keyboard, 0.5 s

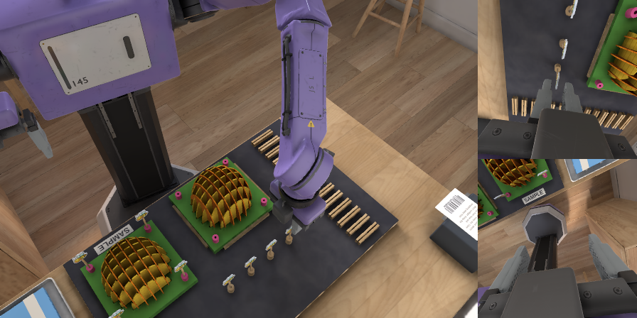R -383 545 377, 0 100 0, -90 0 -44, 94. L 100 722 344, 3 100 3, -64 0 77, 20. Base. Camera 847, -1 82 57, 100 1 0

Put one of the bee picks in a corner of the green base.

L> f19
